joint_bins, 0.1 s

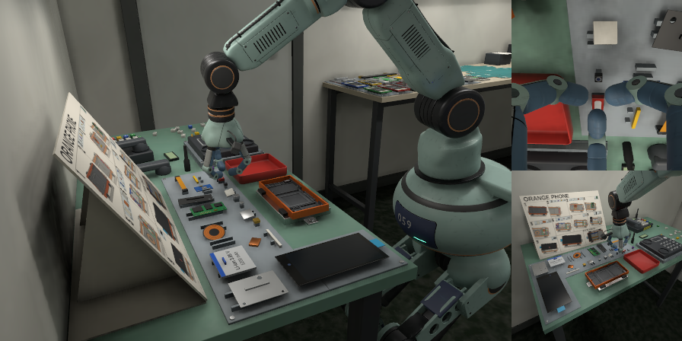R joints 13 23 90 -8 55 21, 501 -151 35, -2 -15 -99, 87 -48 6, 18, tips 0 -17 133, 15 9 133, -15 9 133. Torso joints 119. Base. Camera 739 673 394, -34 -86 -38, -92 38 -4

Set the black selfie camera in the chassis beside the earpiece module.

128 128 129 129 127 128 34 128 128 128 128 128 128 128 128 128 128 128 128 128
